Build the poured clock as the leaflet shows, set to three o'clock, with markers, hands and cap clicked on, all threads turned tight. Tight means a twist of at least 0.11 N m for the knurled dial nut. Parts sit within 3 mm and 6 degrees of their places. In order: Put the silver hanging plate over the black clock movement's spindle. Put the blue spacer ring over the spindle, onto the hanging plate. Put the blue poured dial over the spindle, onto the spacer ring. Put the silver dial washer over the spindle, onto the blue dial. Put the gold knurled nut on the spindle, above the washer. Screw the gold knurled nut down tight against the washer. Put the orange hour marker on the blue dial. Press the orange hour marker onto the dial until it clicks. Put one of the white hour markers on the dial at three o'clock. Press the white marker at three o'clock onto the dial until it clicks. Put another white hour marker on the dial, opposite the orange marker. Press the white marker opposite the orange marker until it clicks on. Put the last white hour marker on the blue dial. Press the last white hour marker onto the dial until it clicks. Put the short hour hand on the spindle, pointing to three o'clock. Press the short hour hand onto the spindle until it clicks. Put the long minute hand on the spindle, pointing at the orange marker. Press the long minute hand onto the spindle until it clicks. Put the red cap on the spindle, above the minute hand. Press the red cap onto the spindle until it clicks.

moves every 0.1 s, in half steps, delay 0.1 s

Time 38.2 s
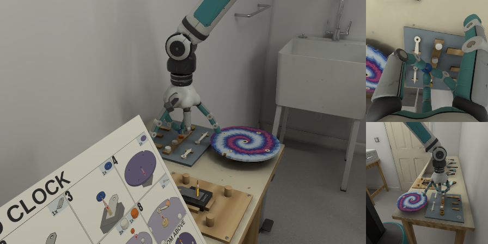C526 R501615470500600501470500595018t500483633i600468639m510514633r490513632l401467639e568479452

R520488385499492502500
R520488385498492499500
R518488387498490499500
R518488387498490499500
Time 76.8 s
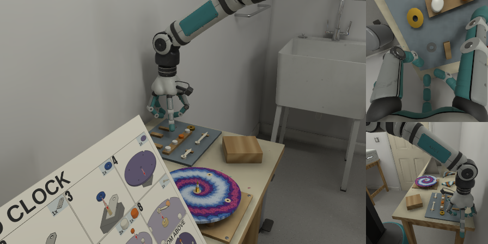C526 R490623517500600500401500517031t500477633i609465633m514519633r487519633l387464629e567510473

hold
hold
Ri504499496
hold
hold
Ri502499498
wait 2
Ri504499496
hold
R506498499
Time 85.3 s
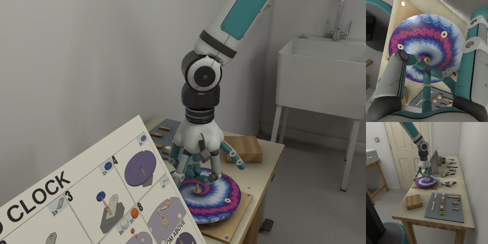C526 R510613412500600500437500578016t500484633i609464633m510513633r491513633l395466635e572469420

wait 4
R502498501
R500500500
R502510501
R502520501
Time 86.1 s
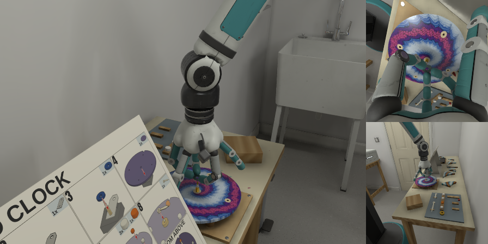C526 R509613412500600500437500578016t500484633i609464633m510513633r491513633l395466635e571469420

R502524501
R504522501
R504512501
hold
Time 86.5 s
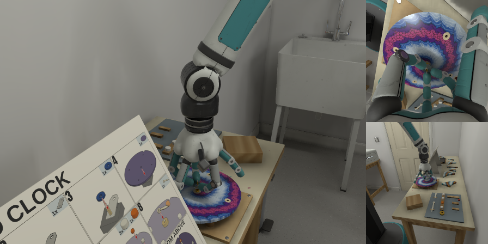C526 R509619412500600500437500578016t500484633i609464633m510513633r491513633l395466635e569473420

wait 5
R502500501
R502504501
R503510500
R503512500
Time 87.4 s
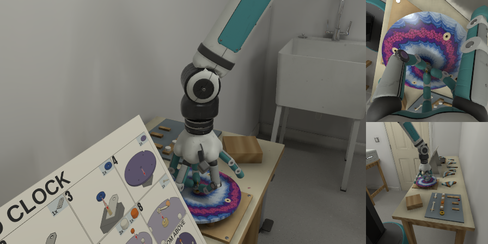C526 R509619412500600500437500578016t500484633i609464633m510513633r491513633l395466635e569473420

R502512501
hold
hold
hold
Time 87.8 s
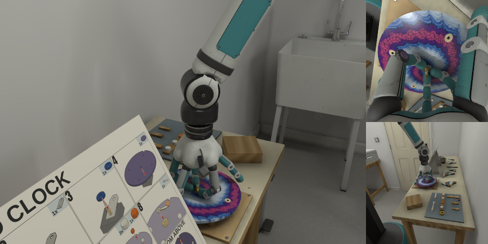C526 R509622412500600500437500578016t500484633i609464633m510513633r491513633l395466635e567475419

R503498500
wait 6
Rm500499500
Rt500501500m500499500r500499500
Rt500499500m500501500r500501500
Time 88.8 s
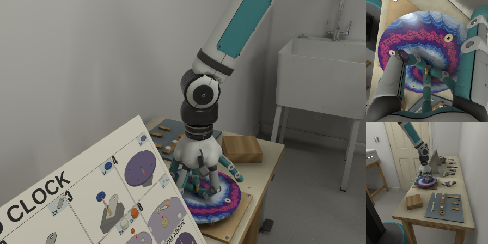C526 R509622412500600500437500578016t500484633i609464633m510513633r491513633l395466635e567475419

Rm501501500r499501500
Rt500498500m501502500r499502500
Rt500496500i502500499m503504500r497503500l497499498
Rt500495500i503499497m503504500r497504500l495498496
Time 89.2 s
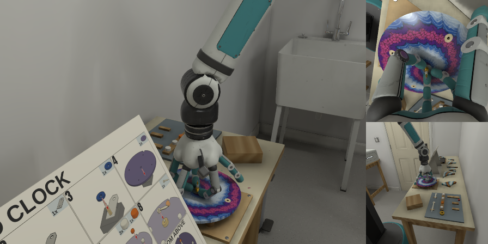C526 R509622412500600500437500578018t500483633i609464633m510514633r490514633l395466635e567475419

Ri503499497l495498495
Ri503499497l496499496
Ri504499496
hold
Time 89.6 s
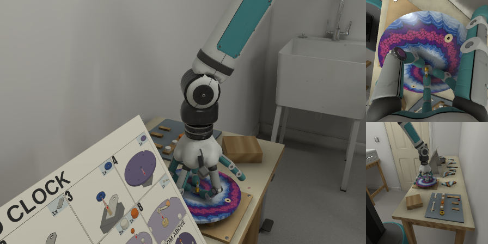C526 R509622412500600500437500578027t500479633i609464632m513517633r488517633l390464631e567475419

hold
R502476501t500497500i503499497m502503500r498503500l499500499
R502450504t500496500r497504500
R503432522t500496500m502503500
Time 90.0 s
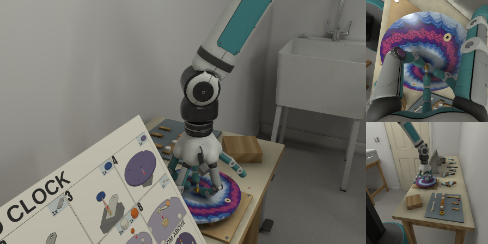C526 R509619412500600500437500578030t500477633i610464632m514519633r487519633l388464629e568474419

R504432545500502500500
R502460578
R502496606501504498500
R502516616501504498500
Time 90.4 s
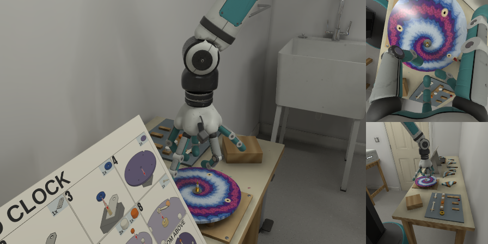C526 R509608425500600500438500579036t500474633i610464632m515521633r485521633l387464629e574466425

R502520616500504500500
R502520616502504501500
R502520616502504501500
R504520617500504500500
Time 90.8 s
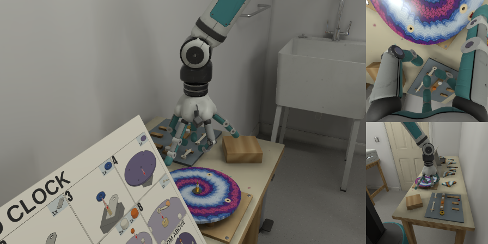C526 R509613450500600500441500580036t500474633i610464632m515521633r485521633l387464629e572469439

R504520617500504500500
R502520616502504501500
R503520614502504501500
R502518608502504501500
